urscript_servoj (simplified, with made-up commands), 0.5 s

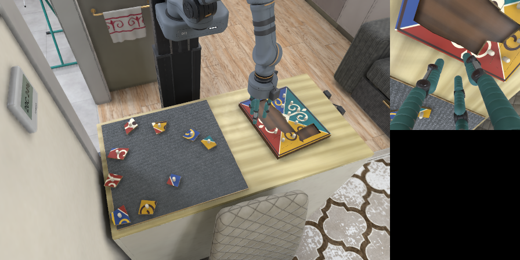R joints -8 -12 42 114 0 21 23, 558 158 79, 7 6 -100, 22 97 7, 44. Torso joints 887. Base. Camera 1136 -298 921, -56 19 -81, 31 95 0
servoj([-0.1472, -0.2051, 0.7391, 1.9965, -0.0056, 0.3734, 0.3981])
rq_move(168)
set_torso([0.887])
set_base([0.000, 0.000, 0.0000])

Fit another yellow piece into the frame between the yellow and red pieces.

servoj([0.1711, -0.2709, 0.6453, 2.2645, 0.0773, 0.2206, -0.1441])
